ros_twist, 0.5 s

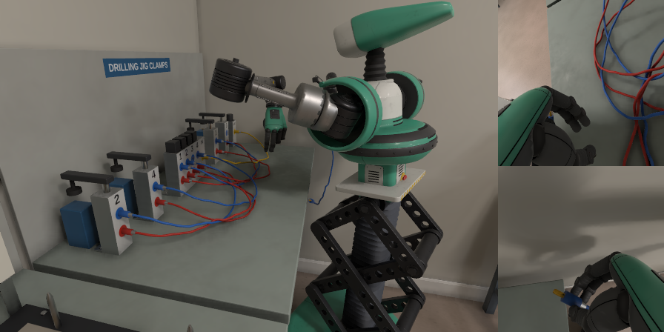R 430 -369 1000, 32 34 -88, -6 -92 -38, 8, tips 15 35 124, 23 59 125, 6 58 124, -10 42 56, -22 42 51. L 343 140 1006, 22 -14 -96, 69 -67 26, 25, tips 15 -27 124, 24 -67 125, 6 -67 125, -10 -40 66, -21 -39 59. Base. Camera -299 934 1310, 64 -69 -35, -73 -68 0

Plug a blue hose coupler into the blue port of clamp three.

right_twist: {linear: {x: 0.002, y: -0.011, z: 0.007}, angular: {x: 0.03, y: -0.03, z: 0.08}}
right_gripper: {position: 0.000}
right_thumb: {thumb_x: 0.000, thumb_y: 0.000, thumb_z: 0.000}
right_index: {index_x: 0.000, index_y: 0.000, index_z: 0.000}
right_middle: {middle_x: 0.000, middle_y: 0.000, middle_z: 0.000}
right_ring: {ring_x: 0.000, ring_y: 0.000, ring_z: 0.000}
right_little: {little_x: 0.000, little_y: 0.000, little_z: 0.000}
left_twist: {linear: {x: 0.000, y: 0.000, z: 0.000}, angular: {x: 0.00, y: 0.00, z: 0.00}}
left_gripper: {position: 0.025}
left_thumb: {thumb_x: 0.000, thumb_y: 0.000, thumb_z: 0.000}
left_index: {index_x: 0.000, index_y: 0.000, index_z: 0.000}
left_middle: {middle_x: 0.000, middle_y: 0.000, middle_z: 0.000}
left_ring: {ring_x: 0.000, ring_y: 0.000, ring_z: 0.000}
left_little: {little_x: 0.000, little_y: 0.000, little_z: 0.000}
cmd_vel: {linear: {x: 0.000, y: 0.000}, angular: {z: 0.000}}
